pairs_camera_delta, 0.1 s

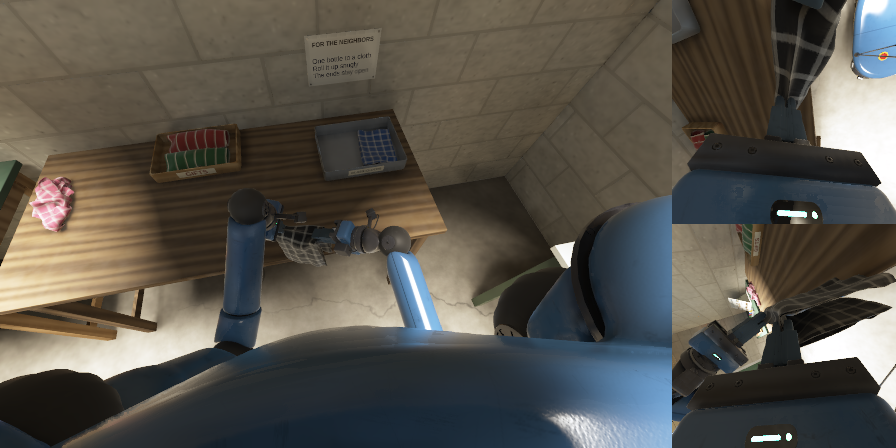R -50 30 734, -83 -5 56, 45 54 71, 3. L -162 11 747, 6 21 98, -20 96 -19, 2. Base. Camera 884, 0 -48 -88

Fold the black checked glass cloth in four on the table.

R: position x=+2 y=+2 z=-1 rotation rx=-1.3 ry=-3.1 rz=-5.7 grip=-2 | L: position x=-1 y=+16 z=-8 rotation rx=+0.9 ry=-3.5 rz=-6.6 grip=-2 | base forward=+0 left=+0 turn_left=+0.0
